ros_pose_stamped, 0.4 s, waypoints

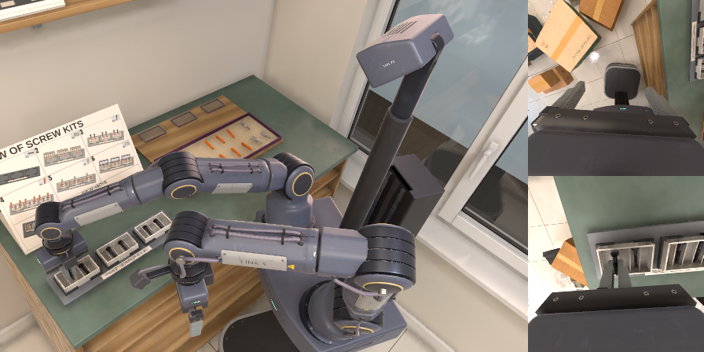R 675 -191 58, 0 0 -100, -91 -41 0, 7. L 429 119 318, 0 0 -100, 0 -100 0, 110. Base. Camera 535 535 1135, -33 -62 -71, -93 34 13
right_pose: {position: {x: 0.6754, y: -0.1910, z: 0.0584}, orientation: {x: 0.839, y: -0.545, z: 0.001, w: 0.001}}
right_gripper: {position: 0.0069}
left_pose: {position: {x: 0.4295, y: 0.1186, z: 0.3184}, orientation: {x: -1.000, y: 0.000, z: 0.001, w: 0.000}}
left_gripper: {position: 0.1100}
base: {forward: 0.0000, left: 0.0000, turn_left: 0.000}

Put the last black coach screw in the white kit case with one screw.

right_pose: {position: {x: 0.6758, y: -0.1910, z: 0.0411}, orientation: {x: 0.839, y: -0.545, z: -0.003, w: -0.001}}
right_gripper: {position: 0.0148}
left_pose: {position: {x: 0.4294, y: 0.1186, z: 0.3184}, orientation: {x: -1.000, y: 0.000, z: 0.000, w: 0.000}}
base: {forward: 0.0000, left: -0.0001, turn_left: 0.001}
